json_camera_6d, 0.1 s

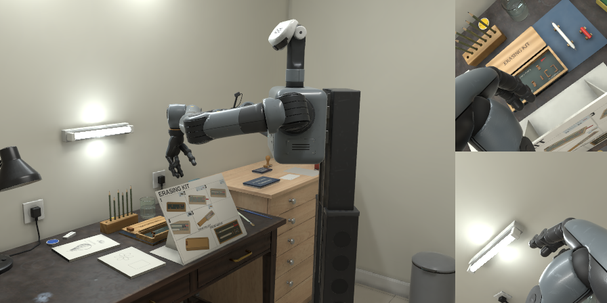R -118 -148 2006, -75 28 -61, -63 -1 77, 96, tips 17 -13 122, 29 106 123, 6 107 125, -18 107 121. L -165 67 1776, 46 86 -21, 63 -49 -60, 82, tips 17 3 124, 28 -95 125, 6 -96 125, -13 -40 67. Base. Camera 696, 0 -98 -19
{"right": {"position": [-0.118, -0.148, 2.006], "rotation": [-0.204, -0.961, -0.185, -0.634, -0.014, 0.773], "gripper": 0.096, "thumb": [0.017, -0.013, 0.122], "index": [0.029, 0.106, 0.123], "middle": [0.006, 0.107, 0.125], "ring": [-0.018, 0.107, 0.121]}, "left": {"position": [-0.165, 0.067, 1.776], "rotation": [0.622, -0.142, 0.770, 0.632, -0.489, -0.601], "gripper": 0.082, "thumb": [0.017, 0.003, 0.124], "index": [0.028, -0.095, 0.125], "middle": [0.006, -0.096, 0.125], "ring": [-0.013, -0.040, 0.067]}, "base": [0.000, 0.000, 0.000]}

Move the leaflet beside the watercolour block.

{"right": {"position": [-0.118, -0.148, 2.006], "rotation": [-0.204, -0.961, -0.186, -0.634, -0.015, 0.773], "gripper": 0.096, "thumb": [0.017, -0.013, 0.122], "index": [0.029, 0.106, 0.124], "middle": [0.006, 0.107, 0.125], "ring": [-0.018, 0.107, 0.121]}, "left": {"position": [-0.165, 0.079, 1.778], "rotation": [0.621, -0.142, 0.771, 0.634, -0.487, -0.601], "gripper": 0.061, "thumb": [0.017, -0.009, 0.124], "index": [0.027, -0.084, 0.125], "middle": [0.006, -0.084, 0.125], "ring": [-0.013, -0.040, 0.067]}, "base": [0.000, 0.000, 0.000]}
